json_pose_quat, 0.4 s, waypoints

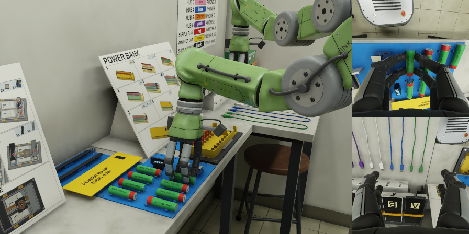R 327 -514 144, 0 0 -100, 0 100 0, 126, tips 18 -74 147, 18 74 147, -18 74 147, -18 -75 146. L 350 76 18, 2 17 -98, 11 98 17, 13, tips 19 14 147, 18 -16 146, -18 -15 146, -18 14 146. Base. Camera 127 829 420, 29 -90 -31, -95 -32 3
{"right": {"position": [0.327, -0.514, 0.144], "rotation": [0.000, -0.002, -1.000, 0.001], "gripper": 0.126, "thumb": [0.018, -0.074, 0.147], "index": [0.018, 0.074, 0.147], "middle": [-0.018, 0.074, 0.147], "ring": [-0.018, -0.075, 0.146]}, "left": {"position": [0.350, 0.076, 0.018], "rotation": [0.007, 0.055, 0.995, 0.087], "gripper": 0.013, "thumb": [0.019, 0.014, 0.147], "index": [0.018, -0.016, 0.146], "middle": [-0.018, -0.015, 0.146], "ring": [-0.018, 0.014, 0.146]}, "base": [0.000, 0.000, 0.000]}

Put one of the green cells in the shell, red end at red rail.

{"right": {"position": [0.328, -0.514, 0.144], "ring": [-0.018, -0.074, 0.146]}, "left": {"position": [0.349, 0.070, 0.038], "rotation": [0.005, 0.055, 0.995, 0.088], "gripper": 0.000, "thumb": [0.019, 0.002, 0.141], "index": [0.018, 0.001, 0.139], "middle": [-0.018, 0.000, 0.140], "ring": [-0.018, 0.000, 0.140]}}
